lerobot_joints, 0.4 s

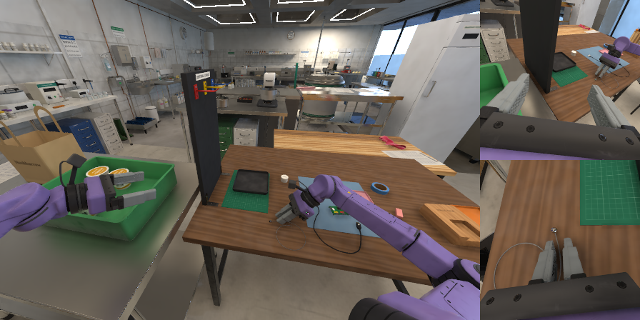R joints -43 70 -135 113 86 86 -83, 428 -385 818, 31 59 -75, 88 -47 -1, 15. L joints 133 37 44 94 38 -41 95, 580 22 1036, 23 -93 -28, -97 -24 -2, 94. Torso joints 605. Head -29 32. Camera 129 -43 1343, 75 -41 -52, -48 -88 0
{"right_j1.pos": -42.8, "right_j2.pos": 69.6, "right_j3.pos": -135.0, "right_j4.pos": 112.8, "right_j5.pos": 86.2, "right_j6.pos": 85.8, "right_j7.pos": -82.8, "right_grip.pos": 16, "left_j1.pos": 133.1, "left_j2.pos": 36.6, "left_j3.pos": 44.5, "left_j4.pos": 94.5, "left_j5.pos": 38.2, "left_j6.pos": -41.0, "left_j7.pos": 94.6, "left_grip.pos": 100, "t1.pos": 604.5, "pan.pos": -28.6, "tilt.pos": 31.5}

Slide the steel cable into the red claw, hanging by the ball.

{"right_j1.pos": -42.8, "right_j2.pos": 69.6, "right_j3.pos": -135.2, "right_j4.pos": 112.8, "right_j5.pos": 86.3, "right_j6.pos": 85.6, "right_j7.pos": -82.8, "right_grip.pos": 0, "left_j1.pos": 133.1, "left_j2.pos": 36.6, "left_j3.pos": 44.5, "left_j4.pos": 94.4, "left_j5.pos": 38.2, "left_j6.pos": -41.0, "left_j7.pos": 94.6, "left_grip.pos": 100, "t1.pos": 604.6, "pan.pos": -28.7, "tilt.pos": 31.7}
